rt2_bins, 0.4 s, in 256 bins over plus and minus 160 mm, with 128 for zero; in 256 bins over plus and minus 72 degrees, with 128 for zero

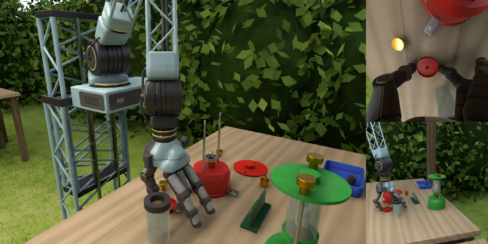R 514 -230 23, 0 1 -100, 100 -6 0, 52, tips 0 -38 176, 30 117 163, 0 37 178, -30 117 162. Camera 876 -686 426, -53 79 -31, 83 56 0

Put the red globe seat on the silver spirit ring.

0 129 128 142 128 128 128 192 128 128 128 128 121 133 128 128 128 128 120 133
